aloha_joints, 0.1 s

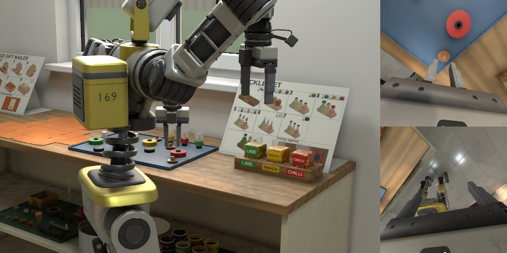R joints -18 130 48 131 -47 81 -119, 279 -197 1180, 0 0 -100, 0 -100 0, 110. L joints 89 94 -113 137 -108 74 -69, 255 338 927, 0 0 -100, 91 -41 0, 28. Torso joints 475. Base. Camera -405 -1454 1427, 37 90 -23, 93 -37 1
[1.549, 1.638, -1.964, 2.390, -1.884, 1.292, -1.196, 0.25, -0.316, 2.270, 0.839, 2.284, -0.813, 1.419, -2.080, 1.00, 0.475, 0.000, 0.000, 0.000]

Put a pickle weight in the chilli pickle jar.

[1.545, 1.630, -1.966, 2.386, -1.888, 1.287, -1.190, 0.25, -0.317, 2.271, 0.838, 2.284, -0.813, 1.418, -2.080, 1.00, 0.475, 0.000, 0.000, 0.000]
